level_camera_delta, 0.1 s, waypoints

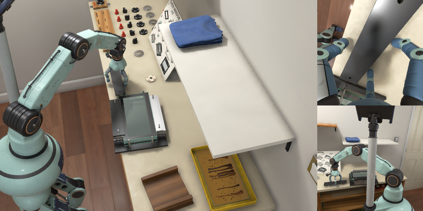R -269 1464 1577, -7 100 -1, 97 7 23, 98, tips 0 -57 147, 49 29 146, -49 29 147. Base. Camera 1491, -2 73 68, 100 3 0

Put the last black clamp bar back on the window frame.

R500499500500501500471t500519501i487493501m513492501 B500500500
